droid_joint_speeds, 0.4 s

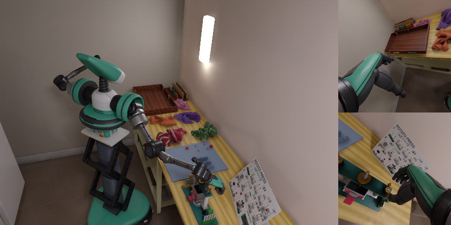R joints -32 47 115 54 46 -89 -57, -86 -822 1044, 0 1 -100, 75 -66 -1, 45, tips 13 16 124, 21 76 125, 4 76 126, -13 76 121, -28 78 110. L joints 31 81 -1 129 78 -89 38, 394 313 1250, 0 0 -100, -100 0 0, 96, tips 15 12 123, 21 -106 124, 4 -106 125, -13 -107 122, -28 -104 102. Torso joints 387. Base. Camera -959 -1011 2044, 75 41 -52, 50 -86 4

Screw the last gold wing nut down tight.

[0.10, -0.08, -0.03, 0.19, -0.05, -0.08, 0.05, 0.52, 0.002, 0.002, 0.001, 0.000, 0.000, 0.000, 0.000, 0.000, 0.000, 0.000, 0.000, 0.000, 0.000, 0.000, 0.000, 0.01, 0.00, -0.01, 0.00, 0.00, 0.00, 0.00, 0.00, 0.000, 0.000, 0.000, 0.000, 0.000, 0.000, 0.000, 0.000, 0.000, 0.000, 0.000, 0.000, 0.000, 0.000, 0.000, -0.001, 0.000, 0.000, 0.000]
